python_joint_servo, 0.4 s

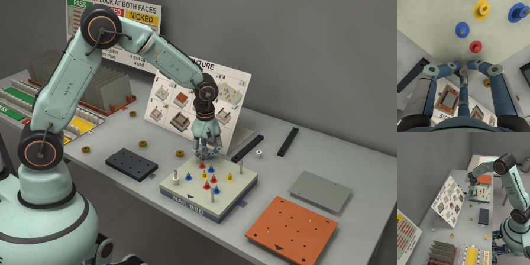R joints 37 22 105 8 46 -150, 357 -287 56, -2 0 -100, -30 95 0, 15, tips 0 -14 146, 14 8 146, -14 8 145. Torso joints 179. Base. Camera -471 -911 853, 65 51 -56, 60 -80 -4
arm.servo_j([0.649, 0.379, 1.834, 0.141, 0.795, -2.618])
arm.gripper.move(0.015)
arm.move_thumb(0.000, -0.014, 0.146)
arm.move_index(0.014, 0.008, 0.146)
arm.move_middle(-0.014, 0.008, 0.145)
torso.move(0.179)
base.move(0.000, 0.000, 0.000)

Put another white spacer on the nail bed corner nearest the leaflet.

arm.gripper.move(0.030)
arm.move_thumb(0.000, -0.024, 0.146)
arm.move_index(0.020, 0.011, 0.146)
arm.move_middle(-0.021, 0.012, 0.145)
